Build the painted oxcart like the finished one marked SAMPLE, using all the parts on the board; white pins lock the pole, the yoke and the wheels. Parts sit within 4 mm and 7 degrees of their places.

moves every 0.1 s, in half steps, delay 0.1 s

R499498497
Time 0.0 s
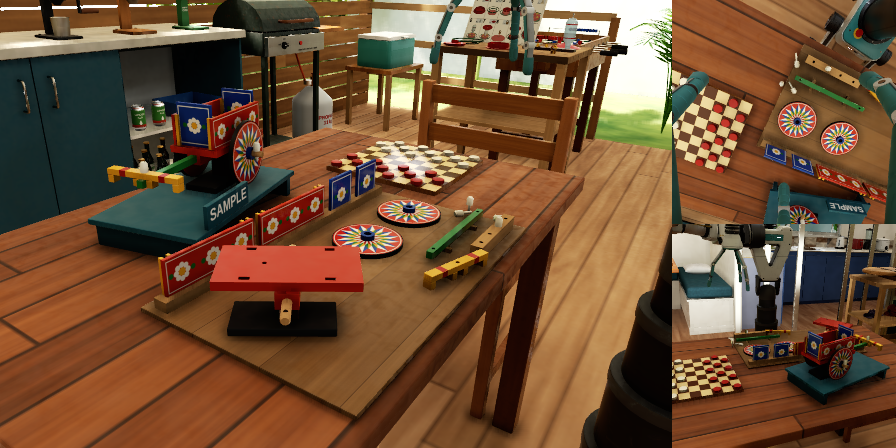C524 R566529494500600500437500423175t500404700i583548700m417548700e651469515

B499503500
B497511500
B494523500
R495494488 B491535500
B488545500
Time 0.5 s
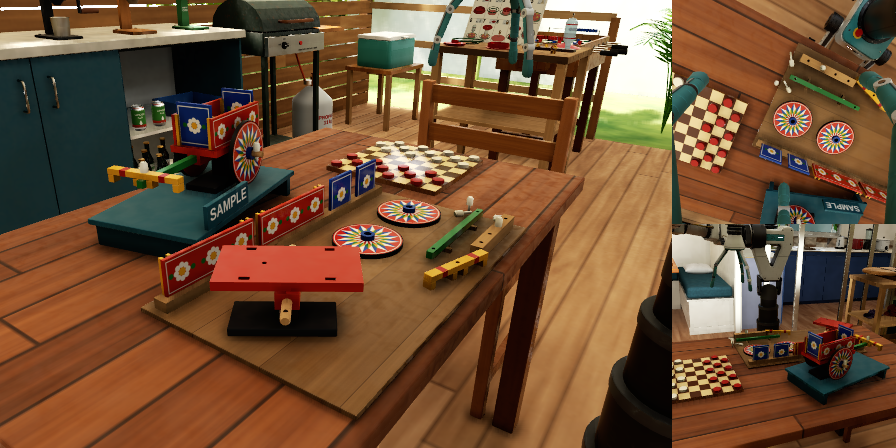C524 R565529489500600499437499423175t500404700i583548700m417548700e649469510

B486552501
B484557501
B483560500
B482562500
B483562501
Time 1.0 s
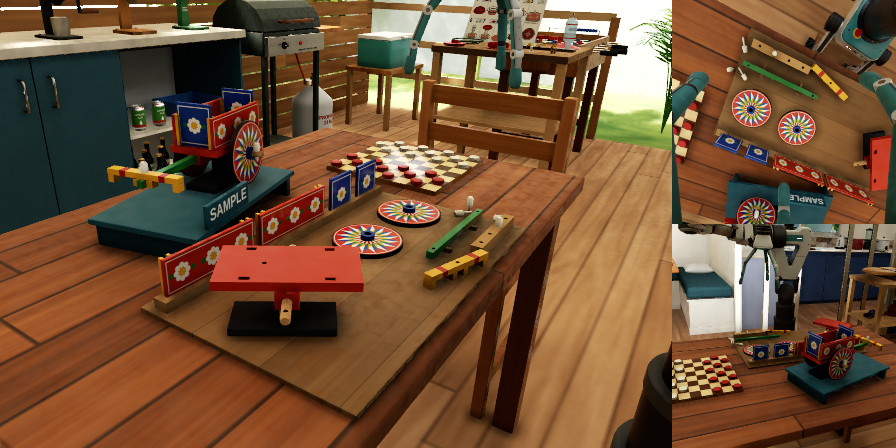C524 R550529459500600500437500422175t500404700i583548700m417548700e635468484

B484560501
B485556500
B486549500
B488541501
B491531501
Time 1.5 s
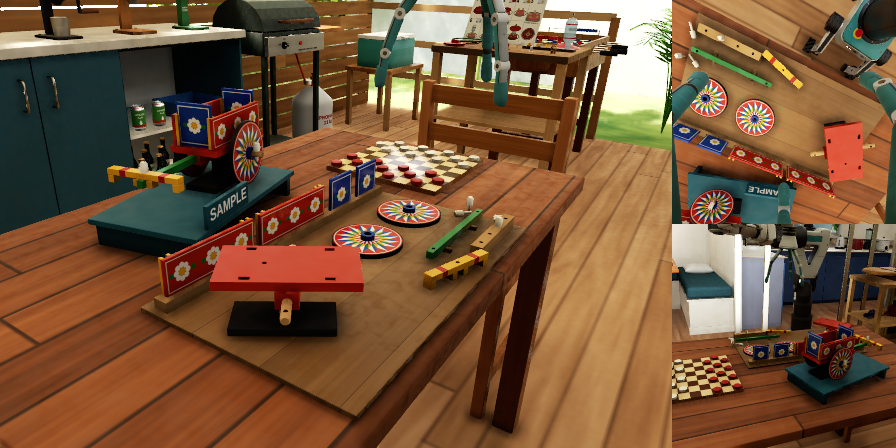C524 R536528428500600500437500422175t500404700i583548700m417548700e622469449

B494520500
B498509500
hold
hold
hold
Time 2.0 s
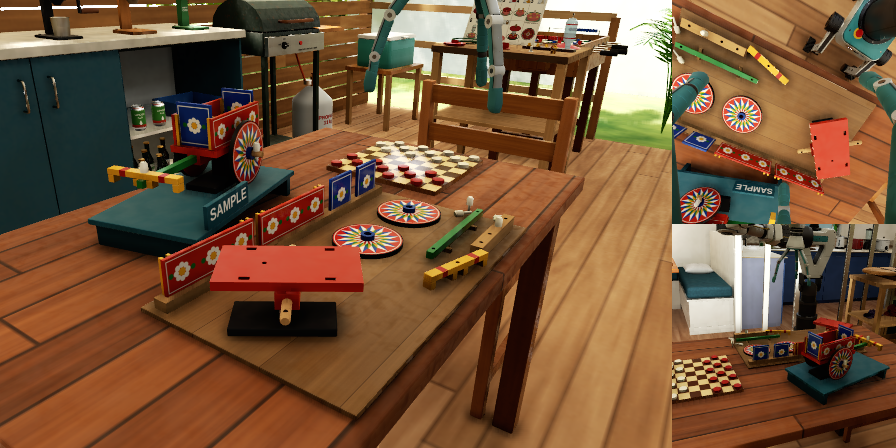C524 R535529424500600500437500422175t500404700i583548700m417548700e621470444

hold
hold
hold
hold
hold
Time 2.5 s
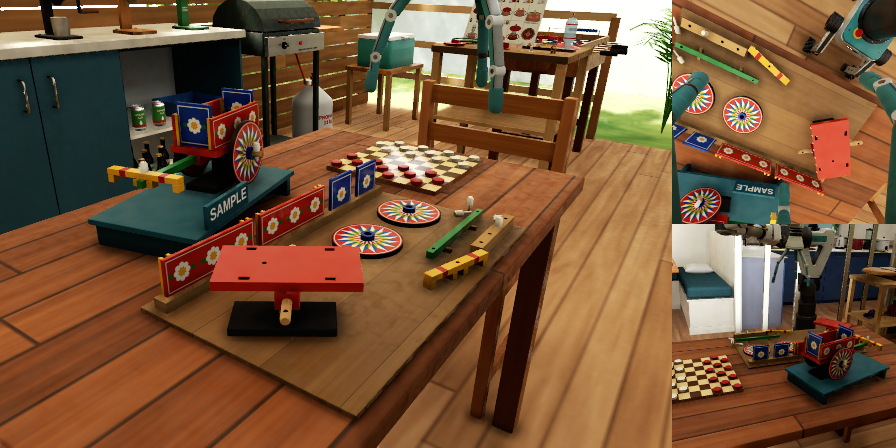C524 R534529423500600500437500422175t500404700i583548700m417548700e619469444

hold
R503490499500502500500t500501500i499499500m501499500
R503480502500504500500t500507500i494497500m506497500
R506470506500510500500t500512500i490494500m510494500
R508466507500514500500t500511500i490495500m510495500
R508464509500518500500t500511500i491495500m509495500
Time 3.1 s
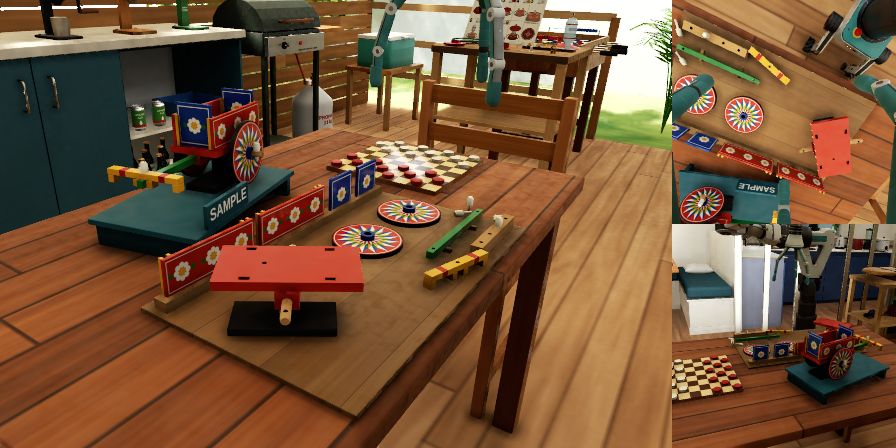C524 R535526424500600500435500424158t500414700i574543700m426543700e620469444

R510462510500518500500t500511500i491495500m509495500
R510462510500518500500t500511500i491494500m509494500
R512464511500516500500t500511500i491494500m509494500
R513476514500512500500t500511500i491494500m509494500
R513490514501508498500t500511500i490495500m510495500
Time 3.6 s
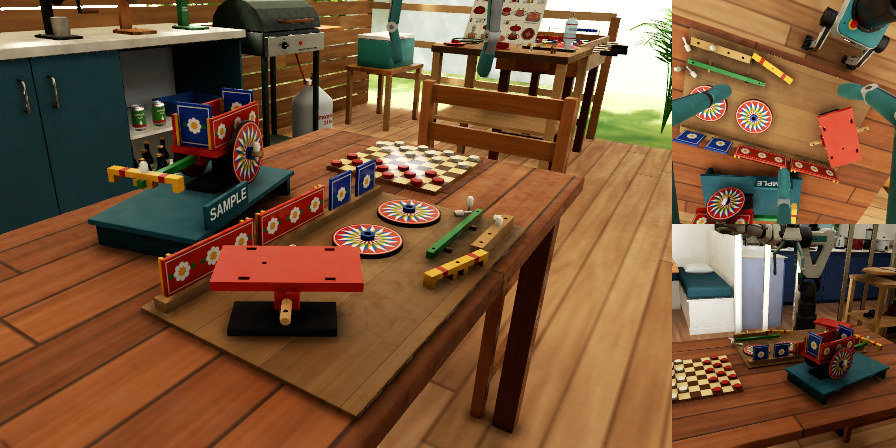C524 R537519427500600500426499433123t500433700i559534700m441534700e622468444

R508506509t500511500i490495500m510495500
R505514503t500510500i490495500m510495500
R503514499t500507500i491495500m509495500
Rt500501500i499500500m501500500
Rt500504500i496497500m504497500
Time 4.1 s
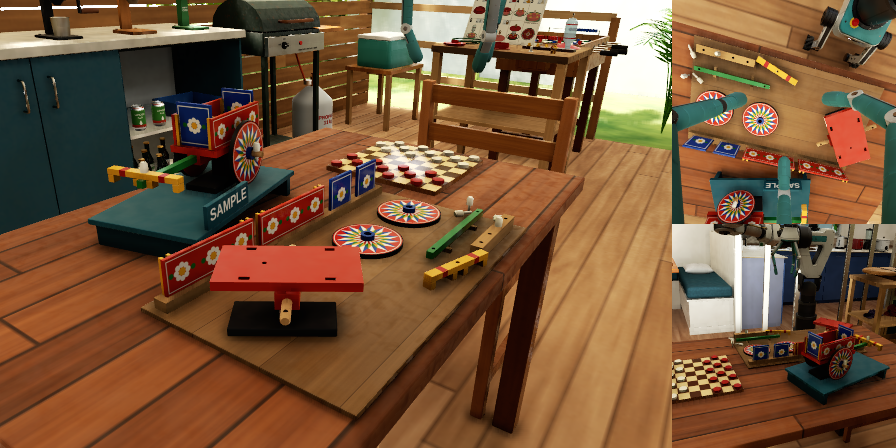C524 R539520429500600500424500435089t500449700i544526700m456526700e623469443

Rt500500499i500500499m500500499
hold
Rt500498500i502501500m498501500
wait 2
R499496495
R498496492
hold
